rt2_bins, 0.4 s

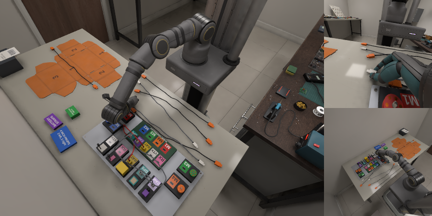R 451 -86 10, -22 -57 -80, -96 28 6, 2, tips 16 29 104, 14 50 105, 5 37 61. Base. Camera 747 357 696, -45 -36 -82, -67 74 5

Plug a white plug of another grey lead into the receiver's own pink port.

0 128 128 128 128 128 128 254 128 132 126 129 124 125 128 128 126 128 128 128
